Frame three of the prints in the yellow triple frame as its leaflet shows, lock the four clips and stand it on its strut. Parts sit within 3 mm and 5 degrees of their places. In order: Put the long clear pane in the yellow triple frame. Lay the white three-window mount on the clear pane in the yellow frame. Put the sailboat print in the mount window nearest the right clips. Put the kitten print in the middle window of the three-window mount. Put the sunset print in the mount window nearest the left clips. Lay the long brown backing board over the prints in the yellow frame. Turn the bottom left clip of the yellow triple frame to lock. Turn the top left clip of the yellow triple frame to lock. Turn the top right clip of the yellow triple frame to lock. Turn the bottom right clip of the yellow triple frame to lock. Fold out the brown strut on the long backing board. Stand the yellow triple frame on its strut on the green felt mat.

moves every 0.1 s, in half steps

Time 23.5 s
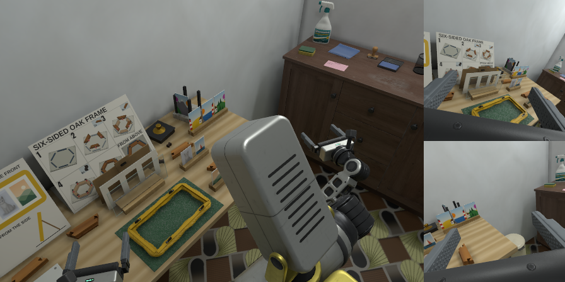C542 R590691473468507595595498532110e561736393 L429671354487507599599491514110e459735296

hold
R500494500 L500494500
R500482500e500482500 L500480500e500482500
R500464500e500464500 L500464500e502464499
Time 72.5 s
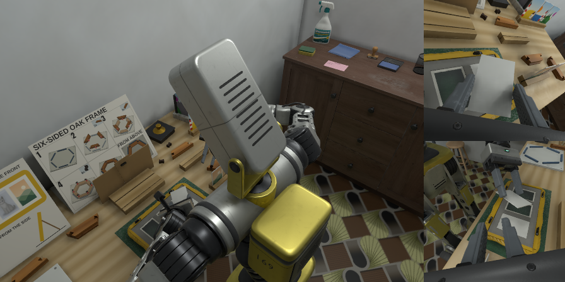C542 R490712454469554422405480523024e575681479 L465728425493557582591470529059e434710316

R521522532517546466500 L477534486467448515500
R523522531517546466500 L480534482466448513500
R525522530517544466500 L482534481468450512500
R521524527515542470500 L484532484472456512500
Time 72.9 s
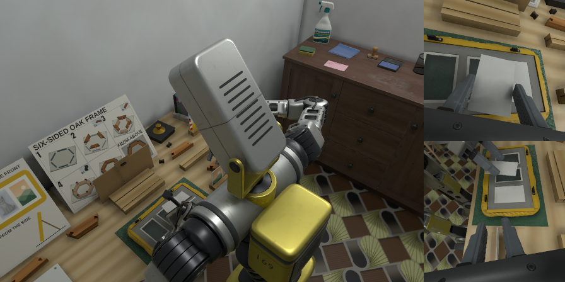C542 R495716460462570439413496550024e586673478 L461735421463570561577487562059e447720329

R519528524512536474500 L488532488477464512500
R515530517509526480500 L495526491484476507500
R509526511506514487500 L498518497492488502500
R502516503 L499510498
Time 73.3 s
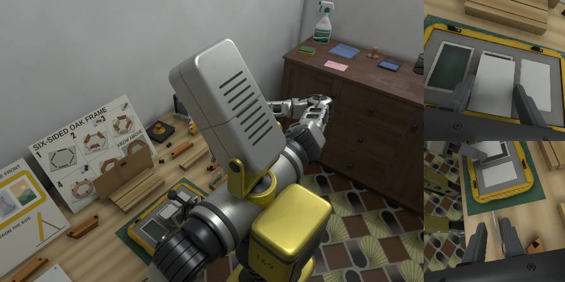C542 R498723464463580453425504566024e589670477 L459741419449575543564500577059e453722336

R500506500500502500500
L500502500
R502498499500500500500
R500498500
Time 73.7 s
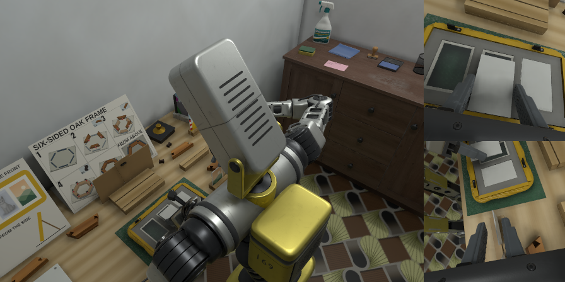C542 R498723463462580453426504567024e589670477 L459741419449574543564500577059e453722336

hold
L498502504498500501500
L492504507496500500500
L487508510492500498500
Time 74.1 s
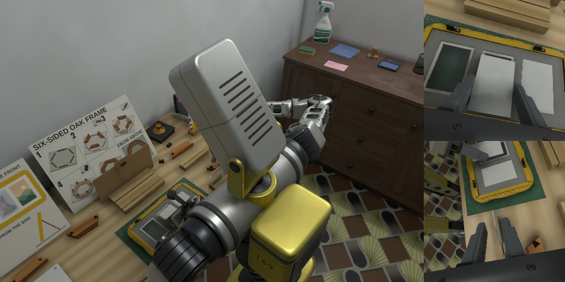C542 R498723464462580453426504567024e589670477 L459742420449575542564501577059e453722337

R500502500 L485510514491498496500
R500508500 L488510514491498496500
R500516500 L493508511
R501526497 L494506506
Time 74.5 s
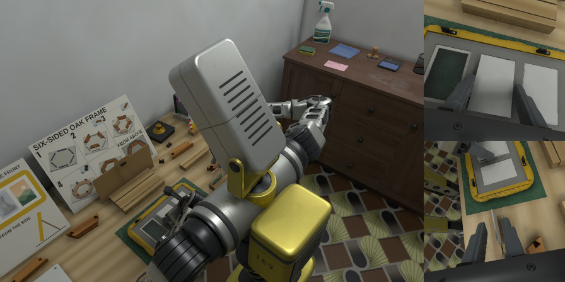C542 R498725463462580453426504567024e589671477 L456744423450579537564504577059e453722341

R501534497 L497504502506500499500
R501532497 L498504501508500498500
R499524498500500500476 L498504501506500499514
R500512500 L500502500503500498513
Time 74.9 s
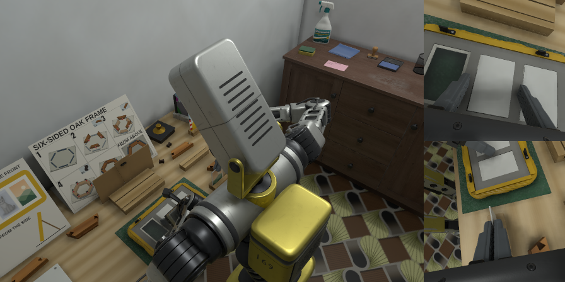C542 R498731463462580453426505567001e588673476 L455745423451577540564500577073e452722338

R500504500
L500500500
hold
R500494500 L500494500500502500500
R500480500500498500500 L500484500
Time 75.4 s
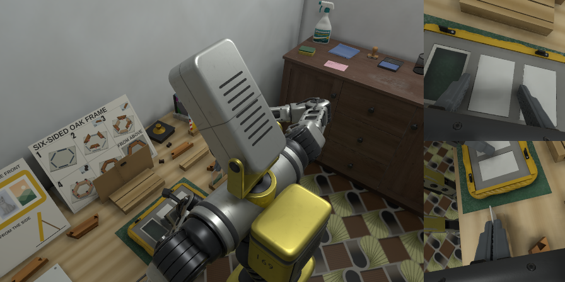C542 R498731463463580453426505567001e588673476 L455744423452578541564499577072e452722338

R502452496499492505500 L502474503506508499500
R507428491496484512500 L505468504512518497505
R509416483489472521500 L508466505519528493500e474490457
R508418474486464527500 L513468506524536490500
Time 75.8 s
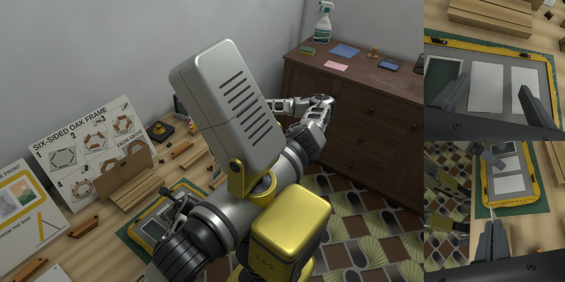C542 R499715460462573443416498554001e590669476 L457737424463574556575489565077e448720334

R500436469483458531500 L516468507529542490497
R487458466482456532500 L517466506531544489500
R474480464482456532500 L519466505532546488500
R469494463484456533500e439544511 L519466505532546488500
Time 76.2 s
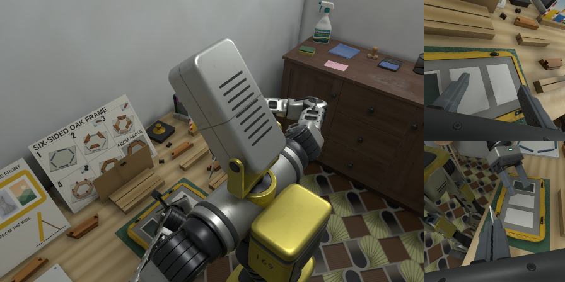C542 R496707453468556423405481526001e585674478 L461730425491560579590471532074e437713319

R466500462484456533500e432546508 L520466502532546488500
R465500465483456534500e428548504 L520466502532548488500
R467500464482456532500 L519466500532548488500
R468500466484458533500 L520464498531546489500
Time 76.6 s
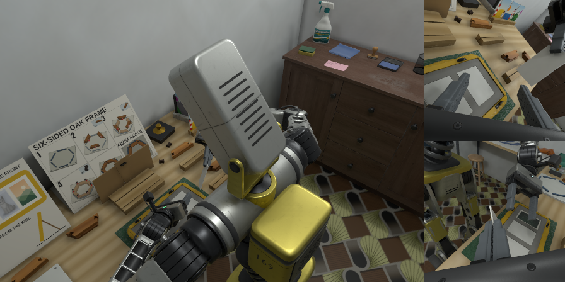C542 R488707445484539409409459498001e569684479 L466722425526539588591460491074e426700310

R471500471487464529500 L515470498527540491500
R478500478490470522500 L511476498523532491500
R482502481490474518500 L509478499518526491500
R481502479491474520500 L508478498519526493500
